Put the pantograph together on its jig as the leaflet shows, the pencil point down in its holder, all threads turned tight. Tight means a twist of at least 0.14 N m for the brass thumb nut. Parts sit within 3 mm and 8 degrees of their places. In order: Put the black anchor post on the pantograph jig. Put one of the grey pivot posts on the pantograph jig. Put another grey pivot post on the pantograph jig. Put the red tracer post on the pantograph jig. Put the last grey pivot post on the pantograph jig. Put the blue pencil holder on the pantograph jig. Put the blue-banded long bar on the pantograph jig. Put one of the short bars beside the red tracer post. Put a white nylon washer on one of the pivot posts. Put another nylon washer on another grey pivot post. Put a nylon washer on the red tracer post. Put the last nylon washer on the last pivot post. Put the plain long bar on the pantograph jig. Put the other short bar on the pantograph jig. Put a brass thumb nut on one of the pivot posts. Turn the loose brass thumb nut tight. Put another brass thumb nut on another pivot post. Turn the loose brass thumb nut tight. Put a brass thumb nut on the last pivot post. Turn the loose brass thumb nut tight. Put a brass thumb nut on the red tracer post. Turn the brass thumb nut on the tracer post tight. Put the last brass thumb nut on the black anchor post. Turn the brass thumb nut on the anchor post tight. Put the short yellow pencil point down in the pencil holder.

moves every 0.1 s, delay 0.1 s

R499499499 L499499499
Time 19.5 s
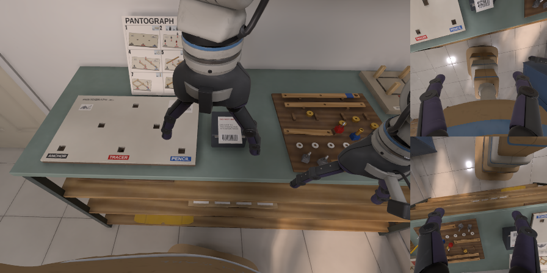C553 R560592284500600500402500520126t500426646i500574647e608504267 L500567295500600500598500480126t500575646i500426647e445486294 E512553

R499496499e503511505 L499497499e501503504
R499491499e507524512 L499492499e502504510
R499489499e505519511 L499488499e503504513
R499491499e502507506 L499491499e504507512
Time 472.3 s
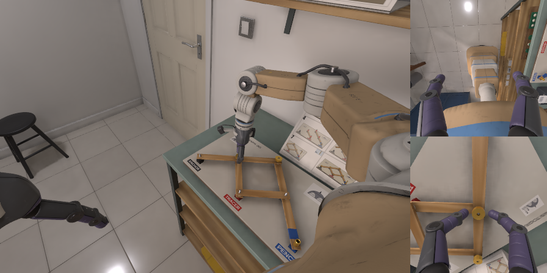C542 R530641378500600500509500600037t500473645i500526646e565554342 L446573268500600499576500565126t500575646i500426647e410497228 E460542

R505451495500491500500e510467502
R512455493500479500500e516466498
R521473490500464500500e520471495 Le501501501
R527491487499454499500e521477493
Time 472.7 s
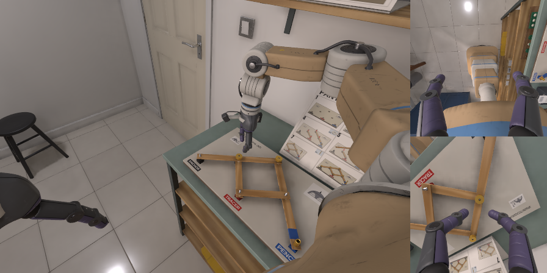C542 R535626376500600501480499598037t500473645i500526646e573541341 L446573268500600499576500565126t500575646i500426647e410497228 E460542

R530498486499450499500e522486491
R529499487499449500500e523495490
R529498487500449500500e524499488
R529498487500449499500
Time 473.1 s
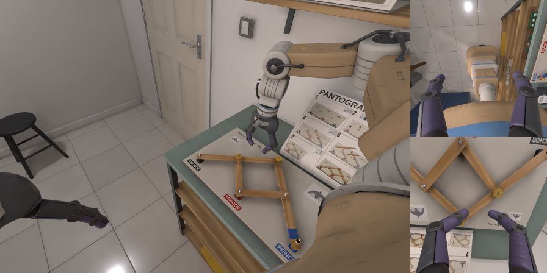C542 R547626371499600501419499559037t500473645i500526646e584537337 L446573268500600499576500565126t500575646i500426647e410497228 E460542

R528498487500450499500
R524499489500457499500
R517499492500469499500
R510498494500480500500
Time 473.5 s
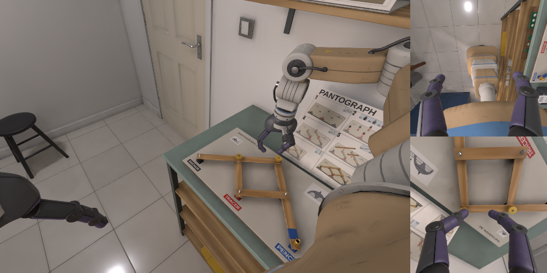C542 R557626367500600501400500502037t500473645i500526646e592539332 L446573268500600499576500565126t500575646i500426647e410497228 E460542

R504498496500491500500
hold
hold
hold
B499500500
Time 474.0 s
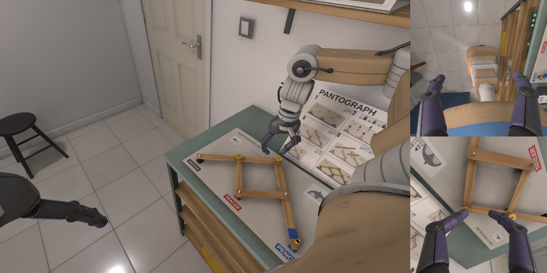C542 R558626367500600501400500494037t500473645i500526646e594539331 L446573268500600499576500565126t500575646i500426647e410497228 E460542

B495500500
B490500500
B484500500
B478500500
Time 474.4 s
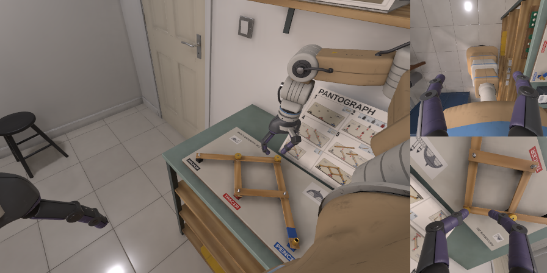C542 R558626366500600500400500494037t500473645i500526646e595539329 L446573268500600499576500565126t500575646i500426647e411497227 E460542

B473500500
B468500500
B463500500
B458500500
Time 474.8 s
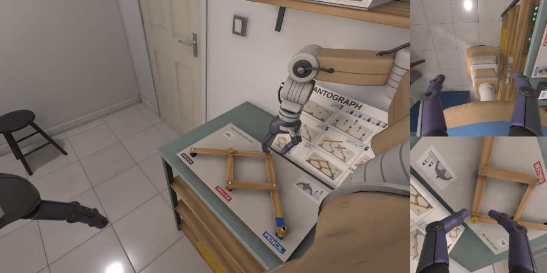C542 R558626366500600501400500494037t500473645i500526646e595539329 L446573268500600499576500565126t500575646i500426647e411497226 E460542

B452500500
B448500500
B444500500
B439500500
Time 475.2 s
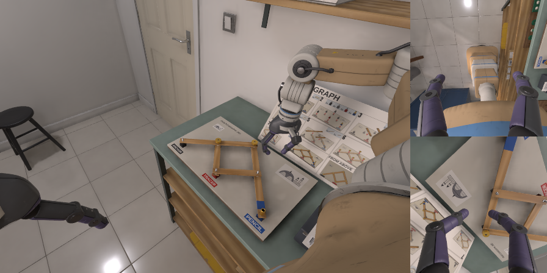C542 R558626366500600501400500494037t500473645i500526646e596539328 L446573268500600499576500565126t500575646i500426647e412497225 E460542

B437500500
B434500500
B431500500
B429500500
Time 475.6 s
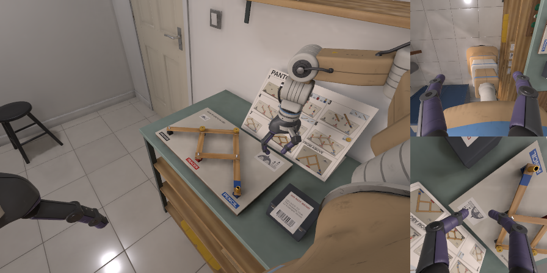C542 R558626366500600501400500494037t500473645i500526646e596539328 L446573268500600499576500565126t500575646i500426647e412497225 E460542

B426500500
B424500500
B425500500
B424500500
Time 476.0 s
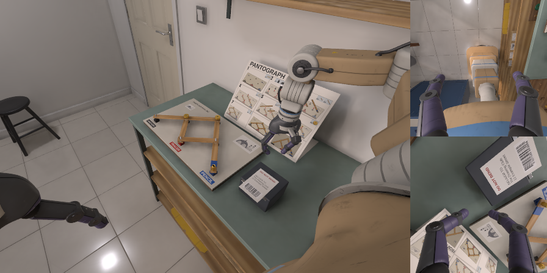C542 R558626367500600501400500494037t500473645i500526646e596539328 L446573268500600499576500565126t500575646i500426647e412497226 E460542

B421500500
B424500500
B425500500
B426500500
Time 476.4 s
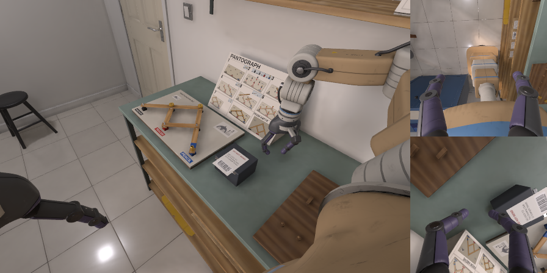C542 R558626367500600501400500494037t500473645i500526646e596539329 L446573268500600499576500565126t500575646i500426647e412497226 E460542

B425500500
B427500500
B431500500
B433500500
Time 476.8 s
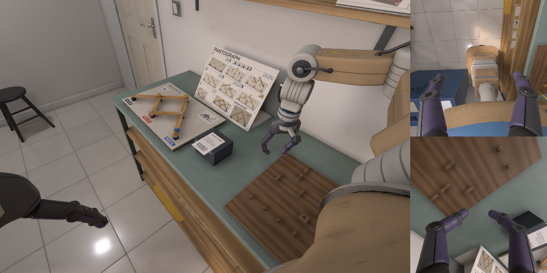C542 R558626367500600501400500494037t500473645i500526646e595539329 L446573268500600499576500565126t500575646i500426647e412497226 E460542

B435500500
B438500500
B443500500
B448500500
